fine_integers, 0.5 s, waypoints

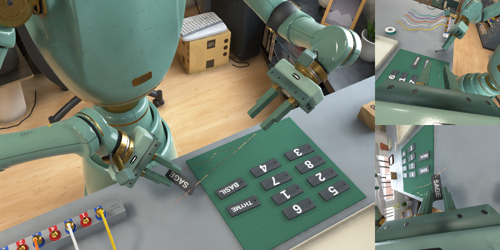R 429 -118 47, 43 59 -69, 8 -78 -62, 24. L 490 71 147, -10 -85 -52, -99 11 1, 30. Camera 840 -399 744, -53 42 -74, 62 78 0
42923,-11771,4662,-23983,961,-5749,2364,49039,7107,14693,14986,-16716,8292,3000

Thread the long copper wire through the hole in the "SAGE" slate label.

43134,-12596,3524,-24648,-3395,-7483,0,49036,7115,14693,14986,-16716,8292,3000
